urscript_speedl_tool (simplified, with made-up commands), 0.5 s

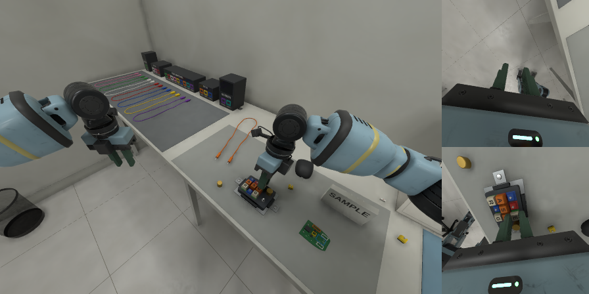R 132 410 279, -13 99 -11, 68 17 71, 17. L -304 375 332, 0 100 -1, 100 0 1, 30. Base. Head 0 43. Camera 455, 0 68 73, 100 0 0

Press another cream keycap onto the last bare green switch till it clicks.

right: speedl(in_tool([-0.001, -0.006, -0.013, -0.15, 0.00, 0.00]), a=5)
right: rq_move(207)
left: speedl(in_tool([0.000, 0.000, 0.000, 0.00, 0.00, 0.00]), a=5)
left: rq_move(185)
set_base([0.000, 0.000, 0.000])
set_head([0.00, 0.00])
